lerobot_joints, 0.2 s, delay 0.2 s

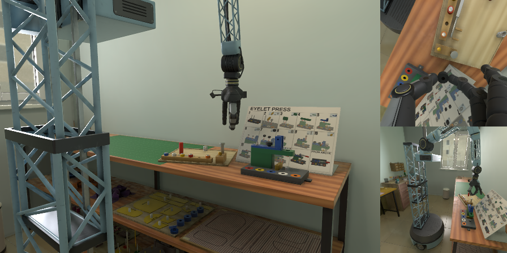R joints 14 62 6 106 -21 11 -27, 663 -88 189, 4 2 -100, 81 59 4, 22, tips 0 -25 175, 30 94 176, 0 20 178, -30 98 175. Torso joints 893. Base. Camera -396 -732 332, 76 64 -12, 65 -76 -1
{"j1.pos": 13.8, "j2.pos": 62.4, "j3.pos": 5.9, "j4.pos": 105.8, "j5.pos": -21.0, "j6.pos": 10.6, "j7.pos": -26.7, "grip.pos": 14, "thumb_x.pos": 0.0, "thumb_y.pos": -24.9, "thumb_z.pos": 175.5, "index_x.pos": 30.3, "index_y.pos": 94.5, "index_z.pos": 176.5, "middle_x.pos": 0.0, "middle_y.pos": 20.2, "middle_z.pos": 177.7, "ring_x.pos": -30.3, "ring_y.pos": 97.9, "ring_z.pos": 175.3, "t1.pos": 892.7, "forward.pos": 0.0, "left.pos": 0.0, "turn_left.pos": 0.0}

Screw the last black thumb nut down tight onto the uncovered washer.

{"j1.pos": 26.7, "j2.pos": 58.4, "j3.pos": 8.7, "j4.pos": 107.9, "j5.pos": -24.7, "j6.pos": 13.5, "j7.pos": -34.8, "grip.pos": 5, "thumb_x.pos": 0.0, "thumb_y.pos": -13.5, "thumb_z.pos": 171.7, "index_x.pos": 30.3, "index_y.pos": 95.1, "index_z.pos": 175.9, "middle_x.pos": 0.0, "middle_y.pos": 3.5, "middle_z.pos": 170.7, "ring_x.pos": -30.3, "ring_y.pos": 96.3, "ring_z.pos": 176.1, "t1.pos": 892.6, "forward.pos": 0.0, "left.pos": 0.0, "turn_left.pos": 0.0}
